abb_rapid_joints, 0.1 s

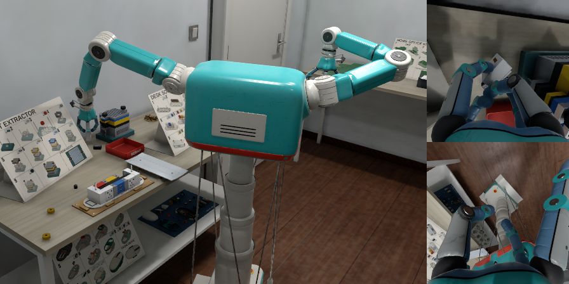R joints 86 77 -55 122 112 -101 -112, 354 -273 359, 0 0 -100, -100 0 0, 19, tips 0 -16 123, 93 0 111, 0 16 123, -96 0 108. L joints 30 115 -99 88 -20 19 -38, 165 759 78, 22 14 -96, 84 48 26, 0, tips 0 -18 98, 17 0 124, 0 -19 87, -16 0 124. Torso joints 493. Base. Camera -1555 -253 912, 89 21 -41, 25 -97 4
T_ROB_R: MoveAbsJ [86.1,77.0,-55.4,122.2,112.4,-101.2,-112.3], vmax, fine, tool0;
T_ROB_R: g_MoveTo 18.8;
T_ROB_R: Set_thumb [0.0,-16.1,123.1];
T_ROB_R: Set_index [93.1,0.0,111.3];
T_ROB_R: Set_middle [0.0,16.1,123.0];
T_ROB_R: Set_ring [-96.3,0.0,108.3];
T_ROB_L: MoveAbsJ [29.7,114.6,-99.4,87.8,-20.4,19.3,-38.0], vmax, fine, tool0;
T_ROB_L: g_MoveTo 0.0;
T_ROB_L: Set_thumb [0.0,-17.5,98.5];
T_ROB_L: Set_index [17.2,0.0,123.5];
T_ROB_L: Set_middle [0.0,-19.1,87.2];
T_ROB_L: Set_ring [-16.2,0.0,123.9];
Set_torso [493.0];
Set_base [0.0,0.0,0.0];

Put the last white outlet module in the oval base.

T_ROB_R: g_MoveTo 18.9;
T_ROB_R: Set_thumb [0.0,-16.2,123.1];
T_ROB_R: Set_index [96.4,0.0,108.1];
T_ROB_R: Set_middle [0.0,15.9,123.1];
T_ROB_R: Set_ring [-95.9,0.0,108.8];
T_ROB_L: MoveAbsJ [29.3,122.1,-95.3,95.1,-31.9,22.5,-43.7], vmax, fine, tool0;
T_ROB_L: Set_thumb [0.0,-21.8,90.2];
T_ROB_L: Set_index [11.0,0.0,120.9];
T_ROB_L: Set_middle [0.0,-19.3,90.8];
T_ROB_L: Set_ring [-9.4,0.0,121.2];
